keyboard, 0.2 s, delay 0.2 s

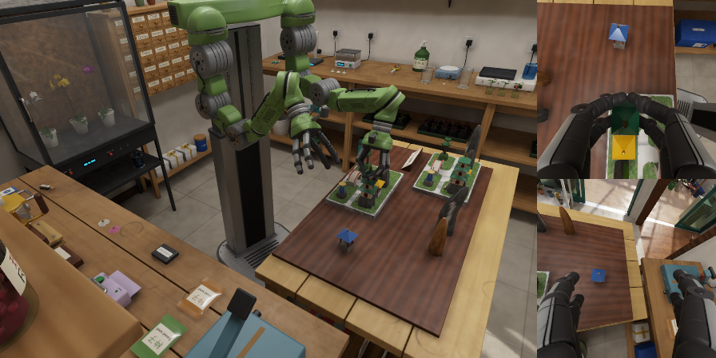R 118 493 812, 31 71 -63, -62 -36 -70, 126, tips 18 -74 147, 18 74 147, -18 74 147, -18 -74 147. L 306 627 954, -25 90 -35, -81 0 59, 0, tips 18 8 145, 18 -7 145, -18 -19 147, -18 17 147. Base. Camera 793, -3 55 84, 100 5 0

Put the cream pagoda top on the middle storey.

L> z34 thumb 0 20 2 index 0 -22 3 middle 0 -19 3 ring 0 19 3
